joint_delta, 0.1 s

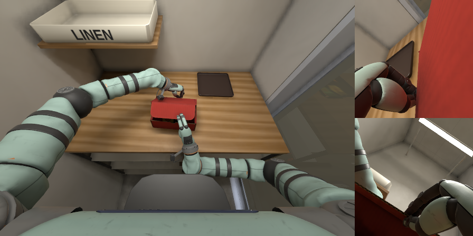R joints 29 28 -80 106 -73 -94 137, 385 -8 967, 97 26 -2, 2 0 100, 0, tips 12 35 103, 17 44 103, 5 48 104. L joints 73 31 -74 66 113 -43 -21, 568 -10 881, 2 -13 -99, -36 92 -13, 0, tips 11 -43 102, 18 -38 104, 6 -45 107. Torso joints 274. Base. Head 0 52. Camera 114 -1 1389, 54 0 -84, 0 -100 0

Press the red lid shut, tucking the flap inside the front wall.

R500499504500512508497500t503525486i499485492m499491496 L499502497505495504504500t506477486i497516491m498514492 B500500500
